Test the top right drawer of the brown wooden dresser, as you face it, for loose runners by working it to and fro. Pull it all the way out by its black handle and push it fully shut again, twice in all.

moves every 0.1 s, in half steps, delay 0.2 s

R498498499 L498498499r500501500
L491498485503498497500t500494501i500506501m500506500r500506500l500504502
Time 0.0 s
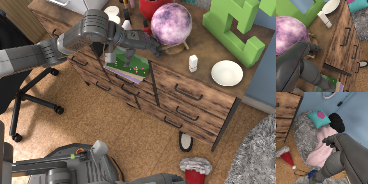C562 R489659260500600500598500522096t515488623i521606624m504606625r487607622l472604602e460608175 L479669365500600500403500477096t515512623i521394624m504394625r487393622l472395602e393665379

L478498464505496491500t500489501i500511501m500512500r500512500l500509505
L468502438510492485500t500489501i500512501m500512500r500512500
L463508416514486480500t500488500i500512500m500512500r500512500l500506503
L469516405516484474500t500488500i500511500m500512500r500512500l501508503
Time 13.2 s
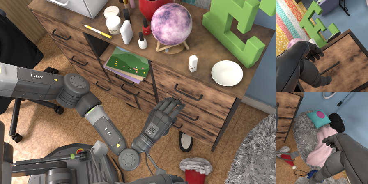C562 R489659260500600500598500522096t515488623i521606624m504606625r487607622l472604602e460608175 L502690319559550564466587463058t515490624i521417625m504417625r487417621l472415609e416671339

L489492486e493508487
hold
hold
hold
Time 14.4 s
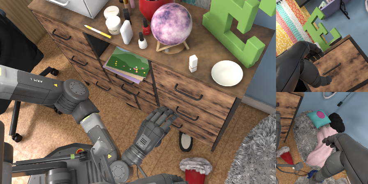C562 R489659260500600500598500522096t515488623i521606624m504606625r487607622l472604602e460608175 L498688313558550564466587463058t515490624i521417625m504417625r487417621l472415609e415673336

done
